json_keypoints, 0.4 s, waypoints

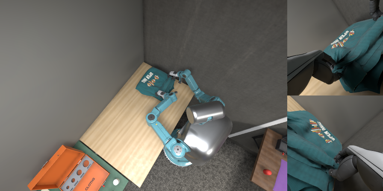R 577 -340 68, 13 2 -99, 99 11 13, 18, tips 15 34 123, 21 69 124, 4 65 125. L 522 -96 68, 13 1 -99, -98 -11 -13, 14, tips 16 -37 123, 21 -67 124, 4 -64 124. Base. Camera 206 435 1385, 30 -29 -91, -72 -69 -2
{"right": {"points": [561.6, -342.0, 187.2, 558.7, -341.9, 65.7, 595.9, -337.8, 70.7], "thumb": [15.4, 34.5, 123.1], "index": [21.1, 69.5, 124.4], "middle": [4.3, 65.0, 124.9]}, "left": {"points": [505.8, -96.7, 186.6, 505.3, -97.4, 65.4, 538.5, -93.7, 70.0], "thumb": [15.7, -36.7, 123.3], "index": [21.2, -66.7, 124.4], "middle": [4.2, -64.0, 124.5]}, "base": [0.0, 0.0, 0.000]}

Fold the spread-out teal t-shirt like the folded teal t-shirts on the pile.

{"right": {"points": [560.8, -341.4, 187.2, 555.9, -342.3, 65.6, 595.8, -337.8, 70.7], "thumb": [15.4, 33.0, 123.6], "index": [21.1, 70.5, 125.4], "middle": [4.3, 64.8, 124.9]}, "left": {"points": [504.3, -98.1, 186.7, 501.6, -98.2, 65.3, 537.8, -94.2, 70.1], "thumb": [15.5, -33.8, 123.5], "index": [21.0, -68.0, 125.1], "middle": [4.2, -63.8, 125.2]}, "base": [-0.1, -0.1, 0.000]}
